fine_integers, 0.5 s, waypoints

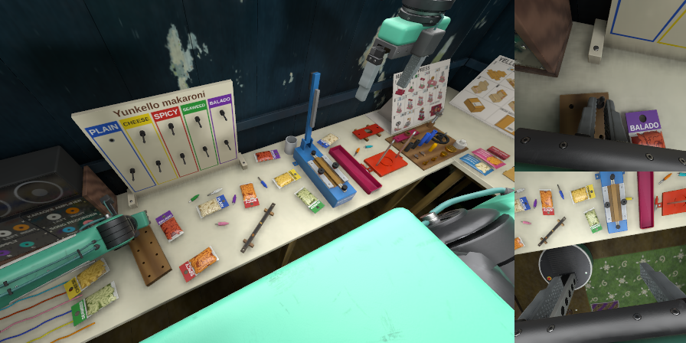R 395 -442 520, 0 0 -100, 1 -100 0, 110. L 621 210 56, 62 0 -79, 0 -100 0, 12. Base. Camera 136 -22 746, 57 -28 -78, -43 -90 1
39474,-44242,51960,31391,124,-41,11000,62103,20995,5606,-29665,49,-10228,1223,0,0,0

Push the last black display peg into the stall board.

39441,-44226,51955,31390,133,-57,11000,62906,20962,4592,-29660,43,-10254,1223,3,0,0
